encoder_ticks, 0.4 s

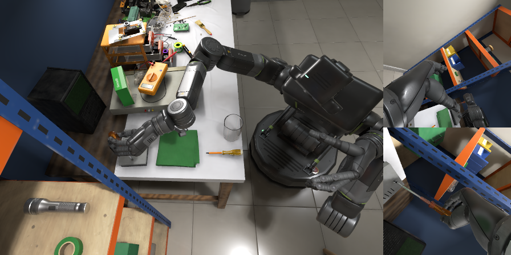R joints -26 146 67 72 44 -56 -12, 844 -337 948, 54 -82 -18, 83 56 -9, 15, tips 16 29 125, 21 59 125, 4 59 124, -12 59 121, -28 57 110. L joints 109 9 -11 136 27 -116 121, 530 99 1048, 58 -82 5, -82 -57 8, 96, tips 15 12 123, 21 -106 124, 4 -106 125, -13 -107 122, -28 -104 102. Torso joints 6. Camera 847 73 1530, -30 -42 -86, -74 67 -7
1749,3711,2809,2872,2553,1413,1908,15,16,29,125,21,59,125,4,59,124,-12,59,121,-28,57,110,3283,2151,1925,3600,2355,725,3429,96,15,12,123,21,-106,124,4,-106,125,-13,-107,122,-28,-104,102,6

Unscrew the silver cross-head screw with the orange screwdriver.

1756,3617,2819,2932,2617,1576,1788,0,20,73,102,19,30,108,5,51,120,-12,53,119,-28,57,110,3281,2151,1925,3600,2355,727,3428,96,15,12,123,21,-106,124,4,-106,125,-13,-107,122,-28,-104,102,7
